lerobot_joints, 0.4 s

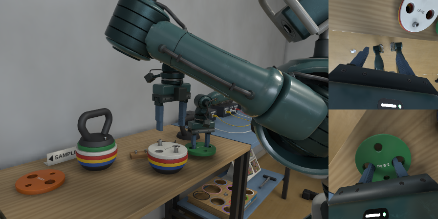R joints 92 68 -108 110 -95 75 -93, 412 -329 37, 0 -1 -100, 69 72 -1, 53. L joints 117 22 -101 105 -65 83 -123, 389 31 229, 0 -1 -100, -37 -93 1, 78. Torso joints 334. Base. Camera 92 659 412, 45 -87 -20, -89 -46 3
{"right_j1.pos": 92.3, "right_j2.pos": 67.5, "right_j3.pos": -108.3, "right_j4.pos": 109.8, "right_j5.pos": -94.9, "right_j6.pos": 74.9, "right_j7.pos": -93.3, "right_grip.pos": 48, "left_j1.pos": 117.5, "left_j2.pos": 21.7, "left_j3.pos": -100.9, "left_j4.pos": 104.5, "left_j5.pos": -65.0, "left_j6.pos": 83.0, "left_j7.pos": -122.7, "left_grip.pos": 71, "t1.pos": 333.5, "forward.pos": 0.0, "left.pos": 0.0, "turn_left.pos": 0.0}

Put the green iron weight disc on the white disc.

{"right_j1.pos": 100.7, "right_j2.pos": 62.7, "right_j3.pos": -103.4, "right_j4.pos": 112.4, "right_j5.pos": -87.4, "right_j6.pos": 84.7, "right_j7.pos": -101.0, "right_grip.pos": 39, "left_j1.pos": 117.4, "left_j2.pos": 21.8, "left_j3.pos": -101.0, "left_j4.pos": 104.7, "left_j5.pos": -65.2, "left_j6.pos": 82.8, "left_j7.pos": -122.6, "left_grip.pos": 71, "t1.pos": 334.5, "forward.pos": 0.2, "left.pos": 0.0, "turn_left.pos": 0.0}
